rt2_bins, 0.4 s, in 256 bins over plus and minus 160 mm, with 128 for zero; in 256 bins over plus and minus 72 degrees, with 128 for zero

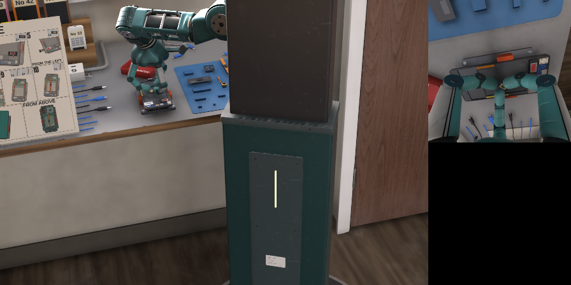R 196 412 28, -1 0 -100, -98 19 1, 13, tips 0 -14 136, 14 8 136, -13 8 137. Base. Camera -1395 -237 979, 80 24 -55, 26 -96 -5

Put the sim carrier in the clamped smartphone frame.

0 128 128 122 128 128 128 255 128 128 128 128 128 128 128 128 128 128 128 128
